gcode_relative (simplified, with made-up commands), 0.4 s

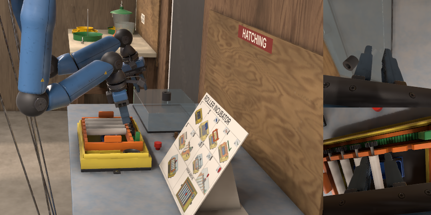R 389 -110 129, 30 12 -95, -26 -95 -20, 29. L 565 150 165, 37 -5 -93, -81 47 -35, 22. Base. Camera -321 -1832 710, 43 86 -28, 90 -43 5

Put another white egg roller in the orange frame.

T1 G91 G1 X96.2 Y-50.6 Z3.4 A-2.6 B7.0 C1.0 S31.5
